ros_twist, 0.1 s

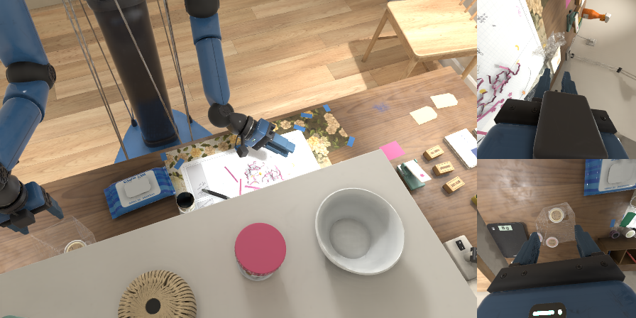R 494 -311 231, 0 0 -100, -14 99 0, 68. L 456 343 118, 57 73 -38, 23 29 93, 26. Camera 890 5 1016, -44 18 -88, 34 94 2

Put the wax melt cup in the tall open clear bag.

finished: true
